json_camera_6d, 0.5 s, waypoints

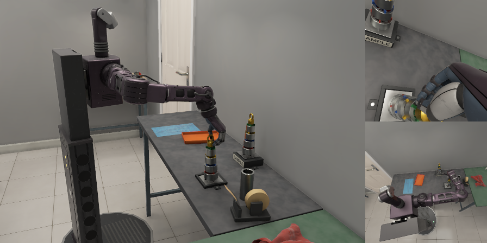R 122 80 1254, -28 88 38, 94 34 -10, 0, tips 18 39 101, 17 48 104, 3 50 104, -11 47 103, -24 49 92. Base. Camera 1478, 1 -94 -34
{"arm": {"position": [0.122, 0.080, 1.254], "rotation": [0.214, -0.333, 0.918, 0.937, 0.337, -0.096], "gripper": 0.000, "thumb": [0.018, 0.039, 0.101], "index": [0.017, 0.048, 0.104], "middle": [0.003, 0.050, 0.104], "ring": [-0.011, 0.047, 0.103], "little": [-0.024, 0.049, 0.092]}, "base": [0.000, 0.000, 0.000]}

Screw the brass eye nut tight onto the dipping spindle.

{"arm": {"position": [0.123, 0.083, 1.251], "rotation": [0.616, -0.264, 0.742, 0.756, 0.464, -0.462], "gripper": 0.018, "thumb": [0.013, 0.022, 0.105], "index": [0.017, 0.057, 0.106], "middle": [0.004, 0.058, 0.106], "ring": [-0.011, 0.057, 0.103], "little": [-0.025, 0.057, 0.093]}, "base": [0.000, 0.000, 0.000]}
